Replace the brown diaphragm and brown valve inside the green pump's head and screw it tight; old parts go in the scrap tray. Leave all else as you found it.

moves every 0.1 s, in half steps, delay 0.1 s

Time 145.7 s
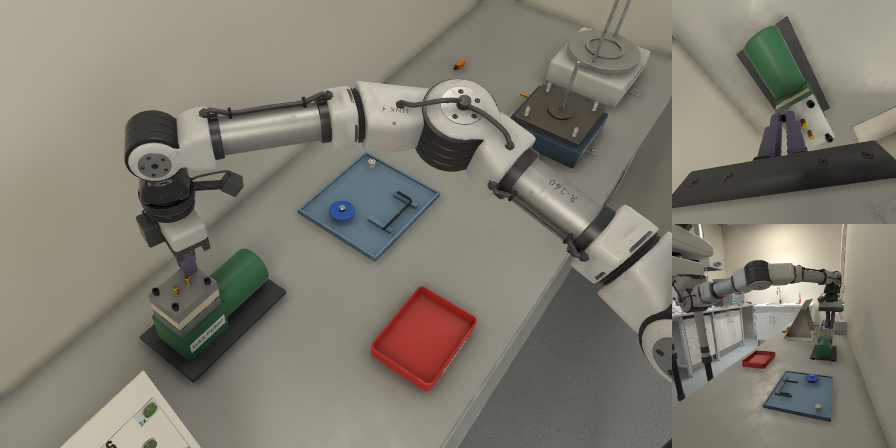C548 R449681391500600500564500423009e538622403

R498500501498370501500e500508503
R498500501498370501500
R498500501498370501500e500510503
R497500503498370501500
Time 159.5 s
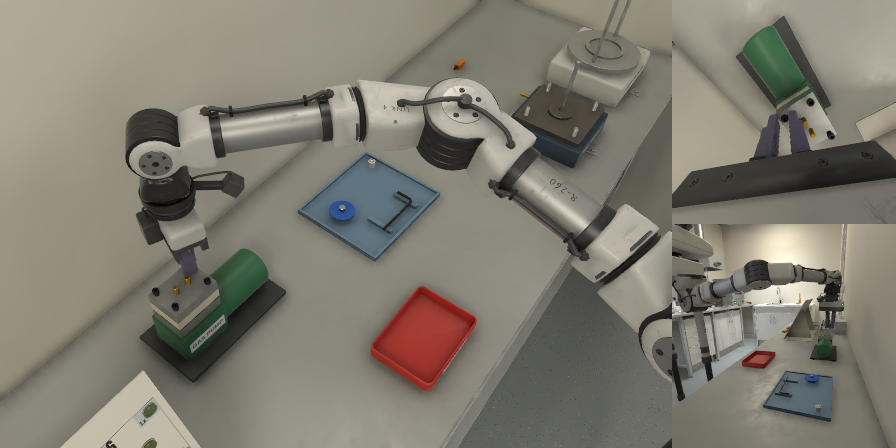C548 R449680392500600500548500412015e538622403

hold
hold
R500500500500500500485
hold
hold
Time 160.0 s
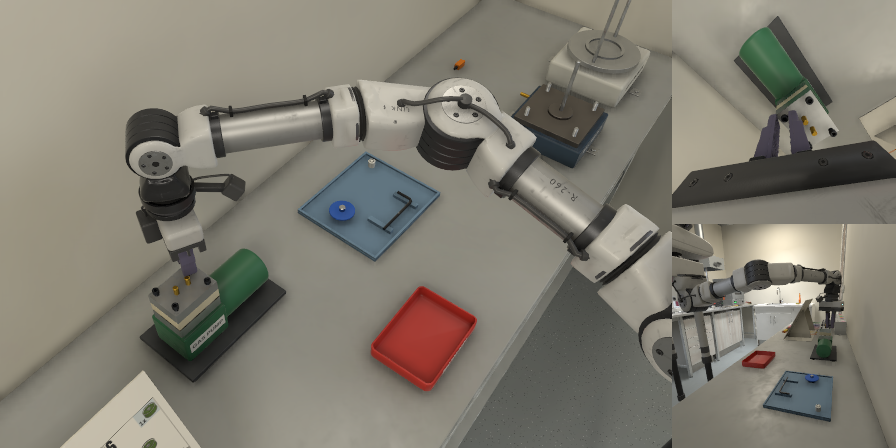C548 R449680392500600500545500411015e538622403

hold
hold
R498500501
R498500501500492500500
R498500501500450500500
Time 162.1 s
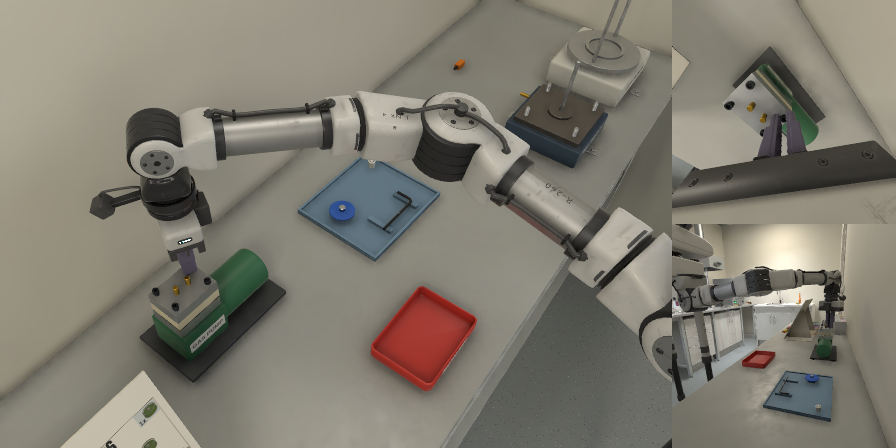C548 R449680391500600500448500586009e538628404

R497502500498370501500e500504500
R497502500498370501500
R497502500498370501500
R497502500500370500500e500508500
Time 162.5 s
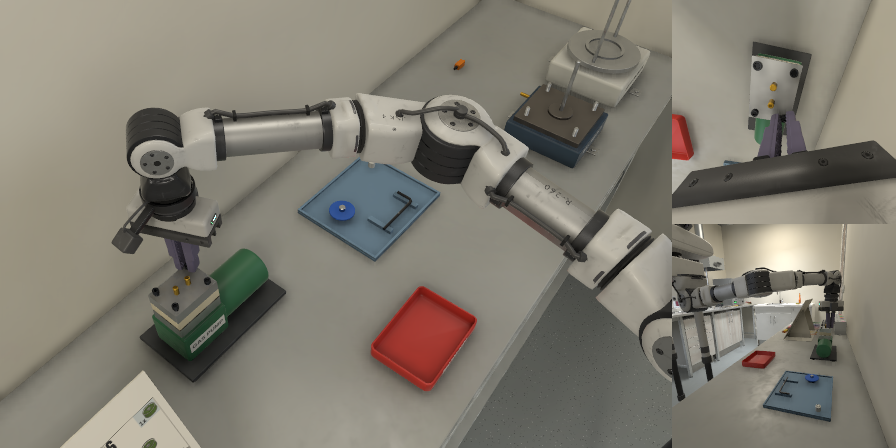C548 R449680392500600500401500513009e538630404

R497502500498370501500
R497502500498370501500e500500500
R498502501498370501500
R498502501498370501500e501502502
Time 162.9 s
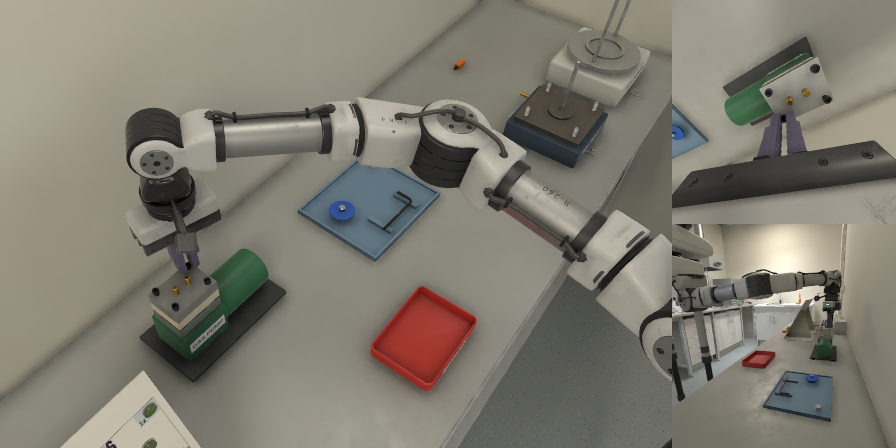C548 R449680392500600500427500431009e538631404

R498502501498378501500
R498502501500422500500
R498502501500468500500
R498502501500494500500
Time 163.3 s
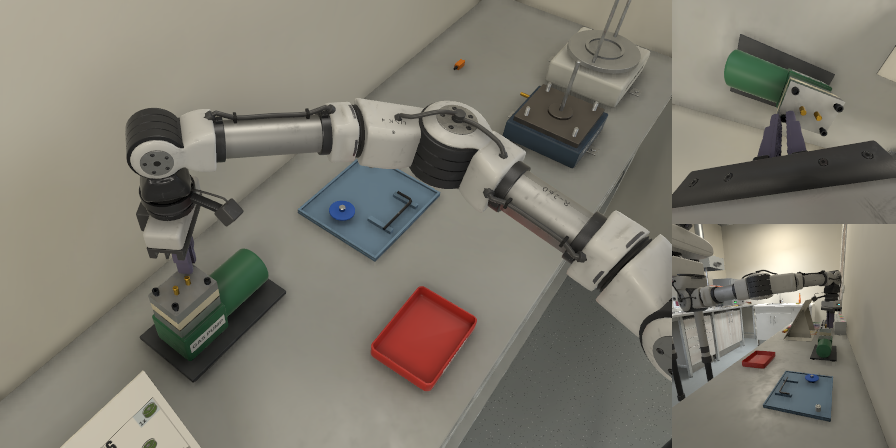C548 R449680391500600500496500400009e538632405

hold
hold
R498502501500500500510
R498502501500500500506
hold
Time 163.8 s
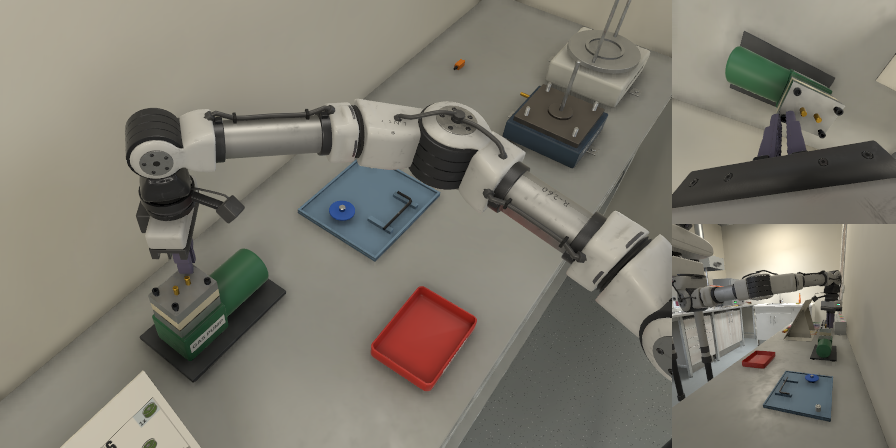C548 R449680391500600500500500400009e538632404

hold
hold
hold
hold
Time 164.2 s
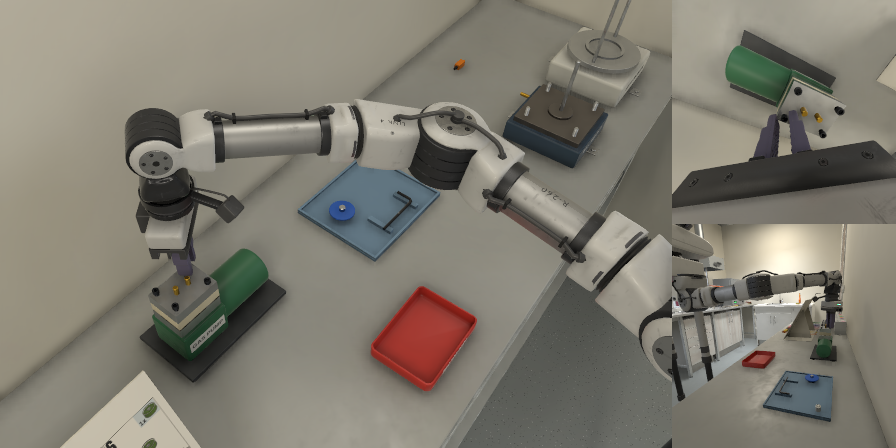C548 R449680392500600500500500400015e538632404

hold
R500500500500528500500
R500500500501576502500e501494502
R500500500501612502500
R500498500502626499500e500490497
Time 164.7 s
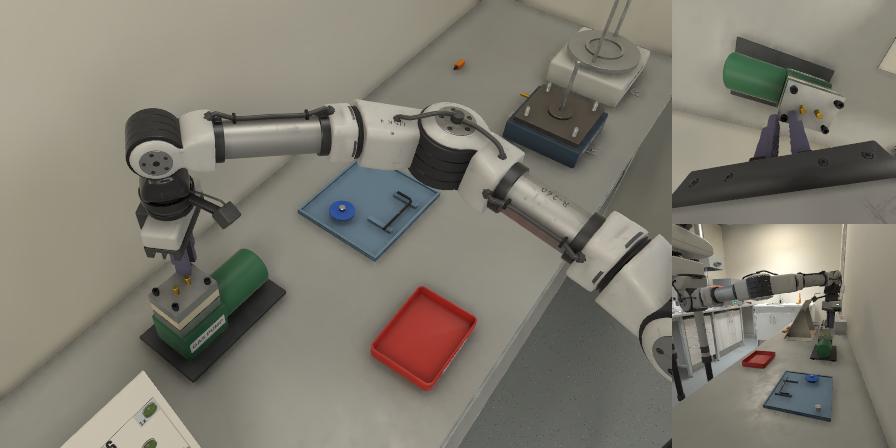C548 R449680392500600500478500403015e538632405

R500500500500628500500
R499500498500628500500e499492498
R500502500500628500500
R500500500502630499500e500492497
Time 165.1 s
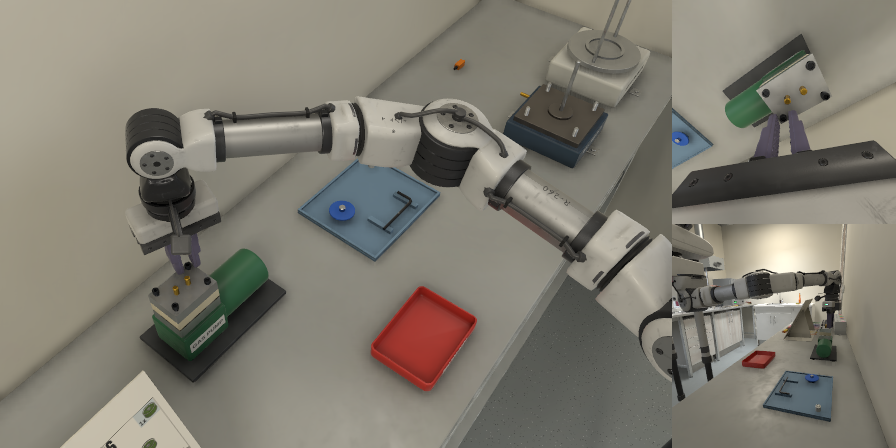C548 R449680392499600500411499455015e538631405

R500500500502630499500
R500498500502628499500e500490497
R500498500500628500500
R500500500501630502500e504490502
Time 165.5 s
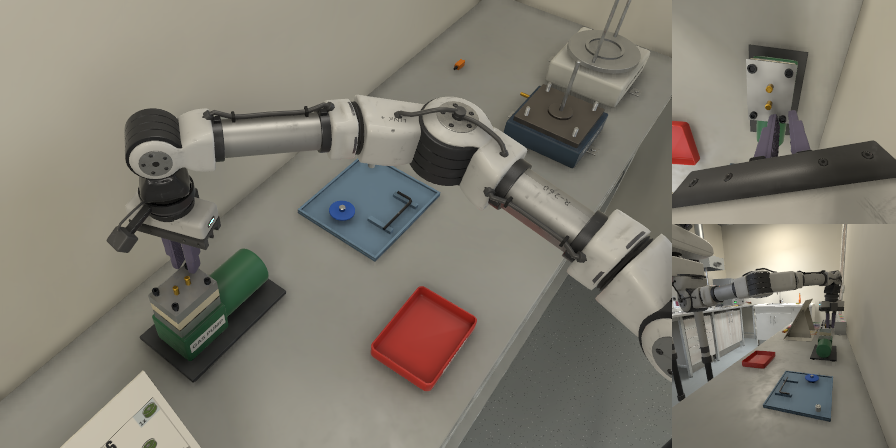C548 R449680392500600500409500541015e538630404

R500502500501630502500
R500500500502628499500
R502500499500628500500e499490498
R500500500500628500500
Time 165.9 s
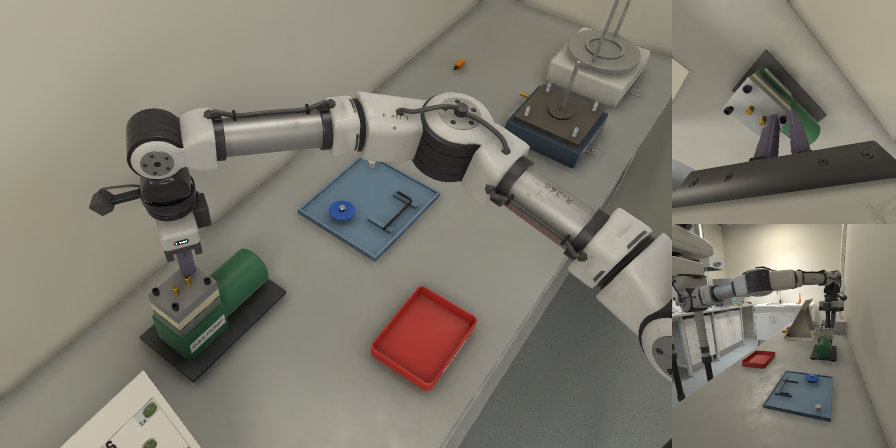C548 R449680392500600500475500597015e538628404

R501498502500628500500
R500500500500628500500e502492499
R500500500502630499500
R500498500502630499500e502486496
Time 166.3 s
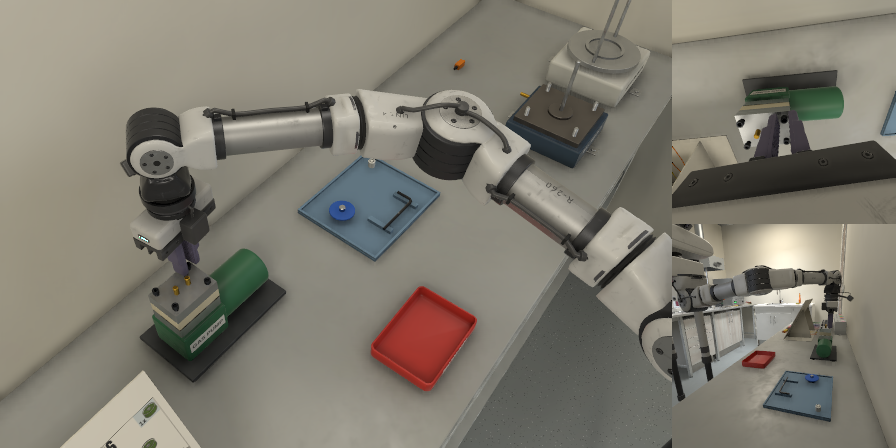C548 R449680392500600500560500580015e538627404

R500500500500628500500
R500500500501628502500e502486499
R500500500501628502500
R500500500503630500500e499486496
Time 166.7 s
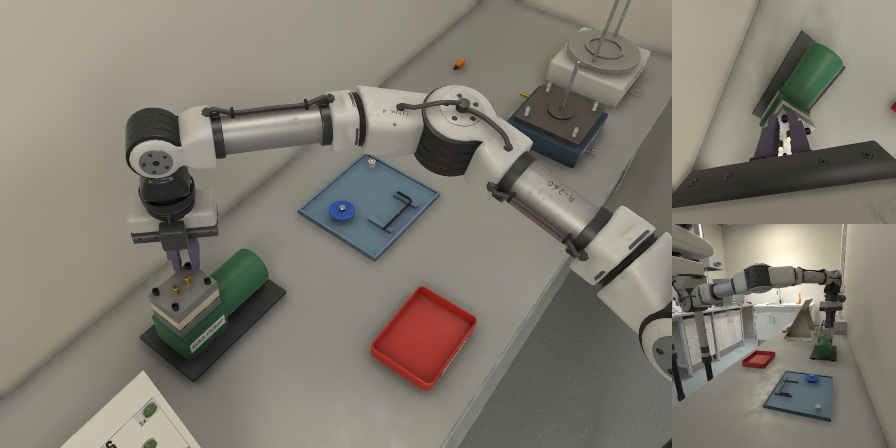C548 R449680392500600500600500504015e538625404

R500500500500630500500
R500500500500628500500e499486496
R500500500500602500500
R500500500500554500500
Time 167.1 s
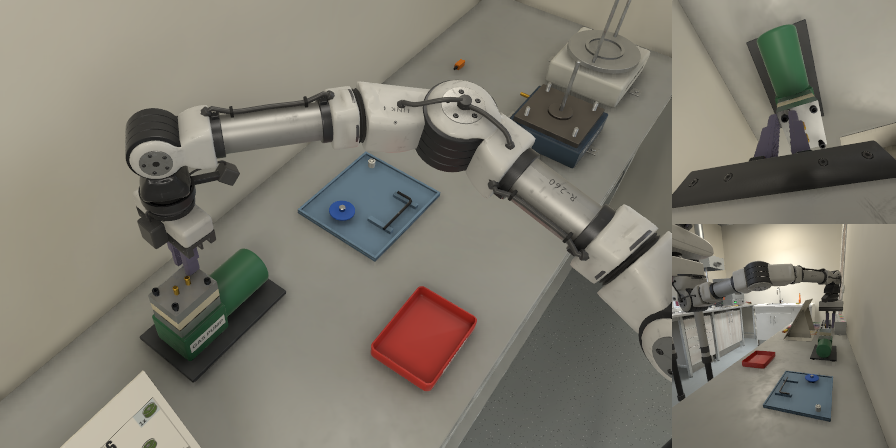C548 R449680392500600500566500424015e539622403

R500500500500516500500
R500500500500502500500
hold
hold
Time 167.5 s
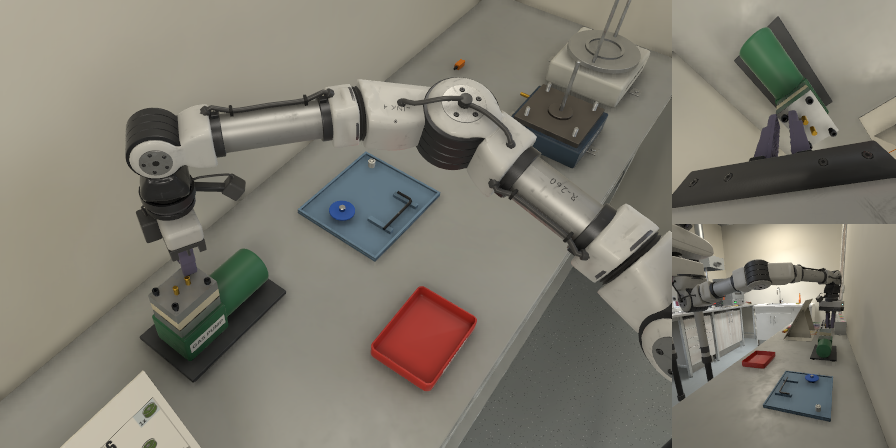C548 R449680392500600500545500411015e538622403

R500500500500500500485
hold
hold
hold
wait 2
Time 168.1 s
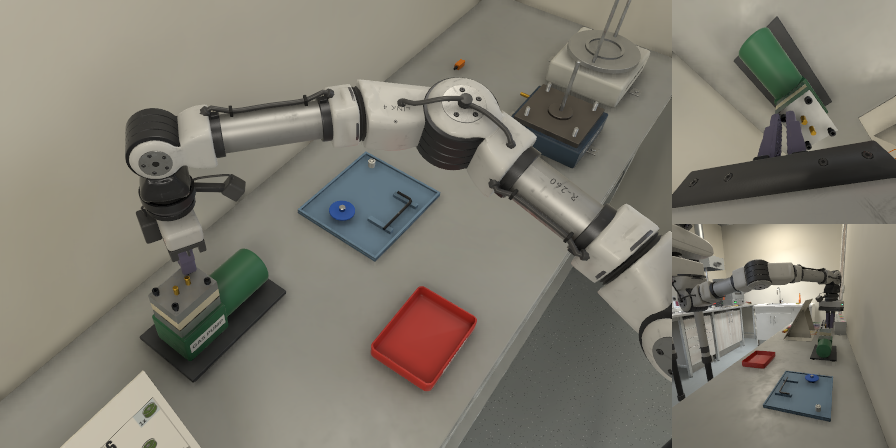C548 R449680391500600500545500411008e538622403

R498500501500492500500
R498500501500450500500
R498500501500404500500e498508501
R498500501498376501500
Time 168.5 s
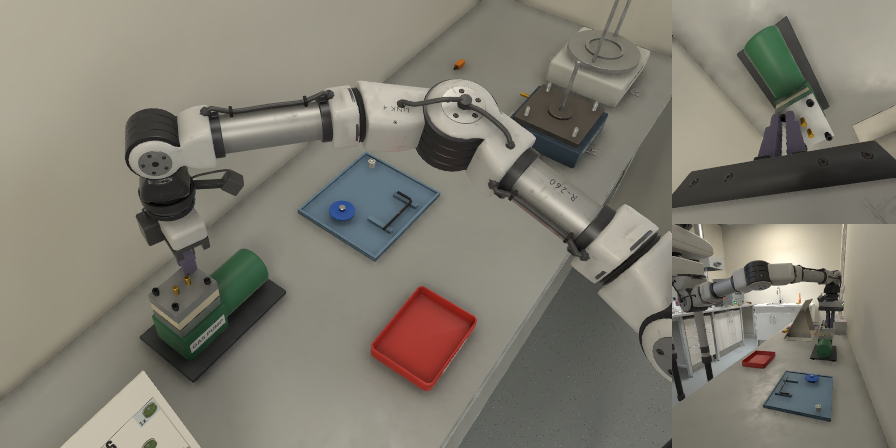C548 R449680391500600500563500422008e538622403

R500500503498370501500e501508504
R500500503498370501500
R498500501500370500500e501508502
R497500503500370500500
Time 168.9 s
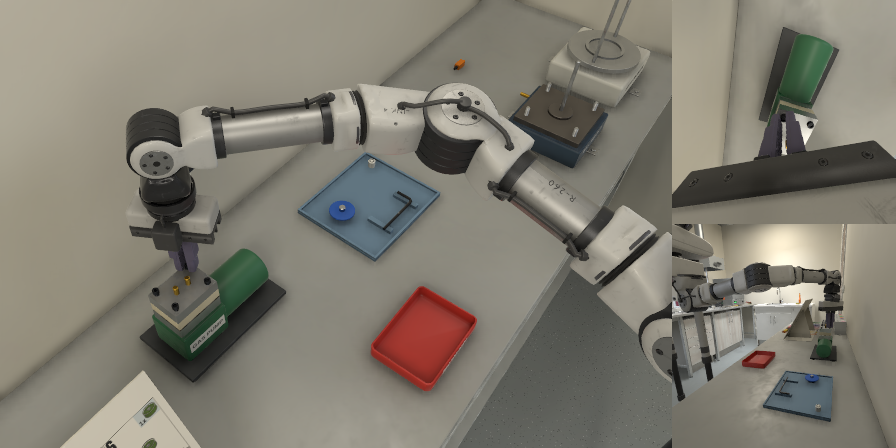C548 R449680391500600500600500500008e539624404

R497500503500370500500e500506500
R497500503498370501500
R497500503498370501500
R497500503498370501500e498508501
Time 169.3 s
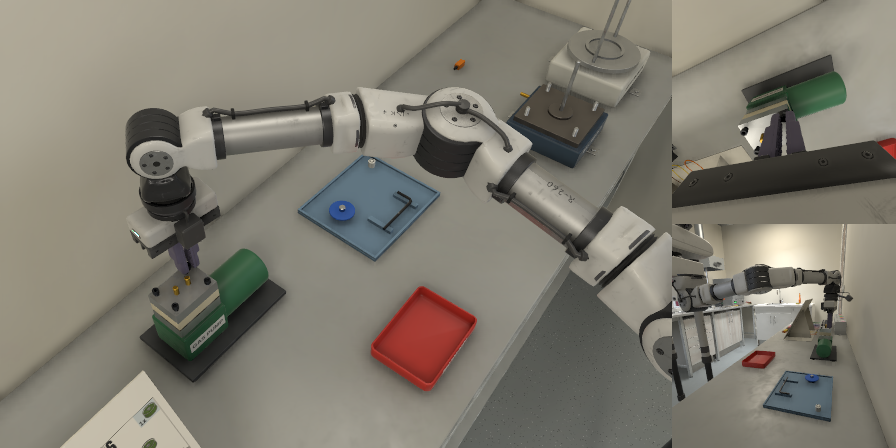C548 R449680391500600500563500578008e538626404

R497500503498370501500
R497500503500370503500e498502501
R496500501500370503500
R496500501500370503500e498506501
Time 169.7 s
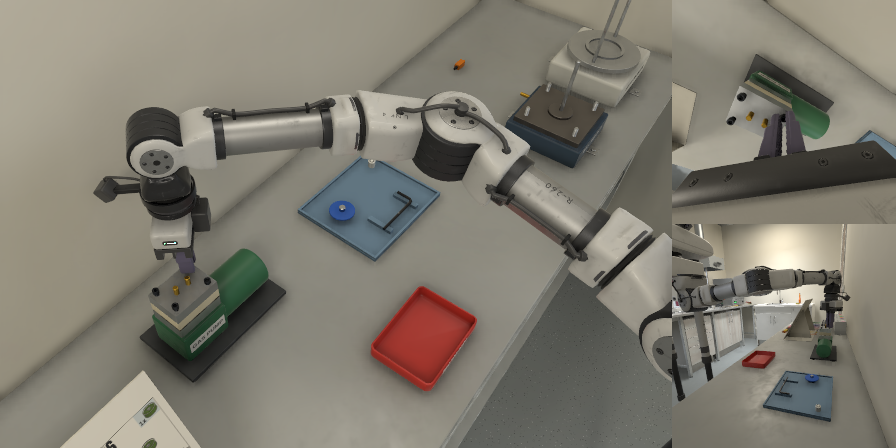C548 R449680391500600500479500598008e538628404

R496500501500370500500
R497502500498370501500e497504500
R497502500498370501500
R497502500498370501500e501504502
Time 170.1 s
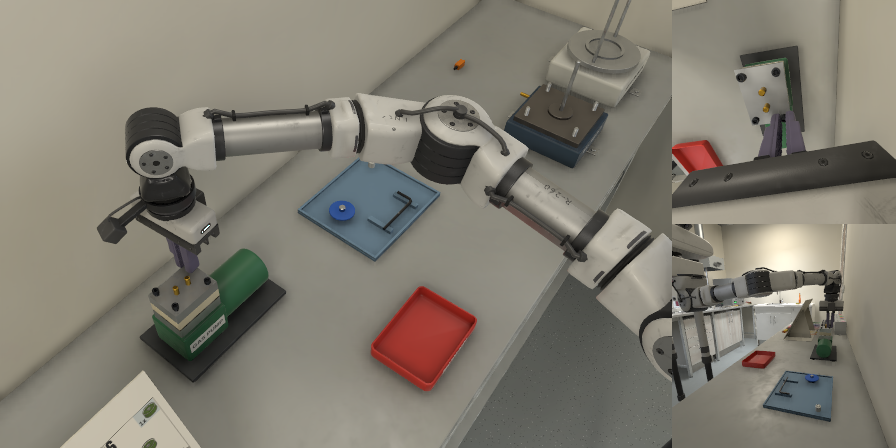C548 R449680392500600500411500545008e538629404

R497502500498370501500
R497502500498370501500e501506502
R497502500498370501500
R499502498498370501500e501504502
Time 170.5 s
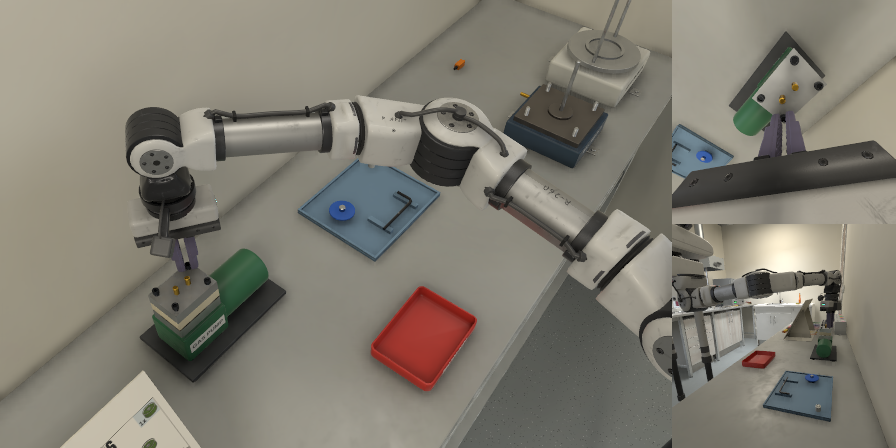C548 R449680392500600500409500459008e538630404

R499502498498372501500
R499502498500372500500e500502500
R500502500500380500500
R500502500500420500500
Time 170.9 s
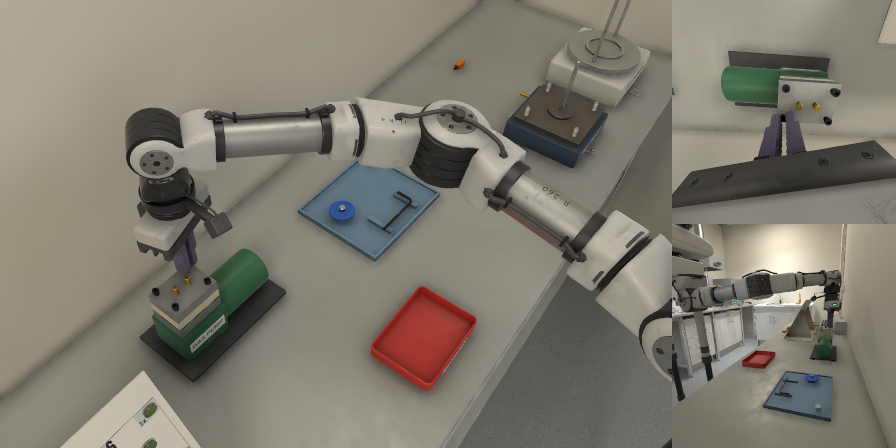C548 R449680391500600501475500403008e538631405

R500502500499466498500
hold
hold
R500502500500500500510
